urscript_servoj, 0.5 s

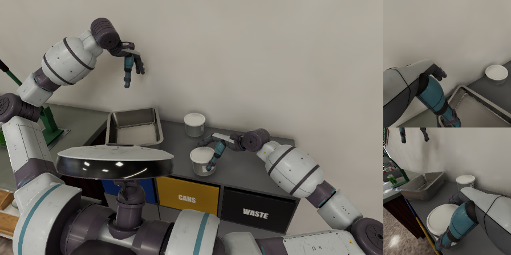R joints 103 69 -60 126 -72 52 -147, 583 -114 976, -36 57 -74, 85 52 -1, 107, tips 22 -4 154, 30 130 153, 5 118 154. L joints 148 52 -72 101 82 -97 47, 737 253 1245, 0 0 -100, -100 0 0, 119, tips 21 14 152, 30 -130 154, 6 -130 154. Torso joints 291. Camera -163 -262 1721, 77 21 -61, 26 -97 -1
servoj([1.7986, 1.1985, -1.0433, 2.1921, -1.2559, 0.9006, -2.5661]) # right
rq_move(25) # right
set_thumb([0.022, -0.004, 0.154]) # right
set_index([0.030, 0.130, 0.153]) # right
set_middle([0.005, 0.118, 0.154]) # right
servoj([2.5823, 0.9088, -1.2653, 1.7549, 1.4348, -1.6990, 0.8143]) # left
rq_move(0) # left
set_thumb([0.021, 0.014, 0.152]) # left
set_index([0.030, -0.130, 0.154]) # left
set_middle([0.006, -0.130, 0.154]) # left
set_torso([0.291])

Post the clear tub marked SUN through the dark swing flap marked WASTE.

servoj([1.8394, 1.3588, -0.9992, 2.2523, -1.3412, 0.9085, -2.2780]) # right
rq_move(64) # right
set_thumb([0.023, 0.012, 0.157]) # right
set_index([0.029, 0.116, 0.157]) # right
set_middle([0.007, 0.106, 0.154]) # right
servoj([2.5811, 0.9092, -1.2653, 1.7551, 1.4342, -1.6982, 0.8140]) # left
